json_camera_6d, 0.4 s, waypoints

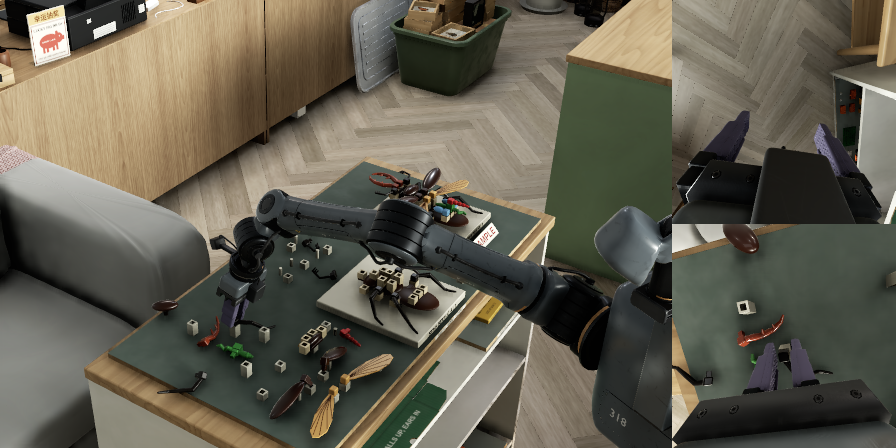R -211 187 1958, -26 76 60, 54 -40 74, 22. L 169 689 1540, -2 84 54, -55 -46 70, 94. Base. Camera 2110, 2 -84 -54
{"right": {"position": [-0.211, 0.187, 1.958], "rotation": [-0.800, -0.515, 0.308, 0.542, -0.402, 0.738], "gripper": 0.022}, "left": {"position": [0.169, 0.689, 1.540], "rotation": [-0.836, 0.281, -0.471, -0.548, -0.457, 0.700], "gripper": 0.094}, "base": [0.000, 0.000, 0.000]}

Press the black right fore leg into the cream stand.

{"right": {"position": [-0.210, 0.187, 1.959], "rotation": [-0.800, -0.515, 0.308, 0.543, -0.401, 0.738], "gripper": 0.000}, "left": {"position": [0.169, 0.689, 1.539], "rotation": [-0.836, 0.281, -0.471, -0.548, -0.457, 0.701], "gripper": 0.094}, "base": [0.001, 0.000, 0.000]}
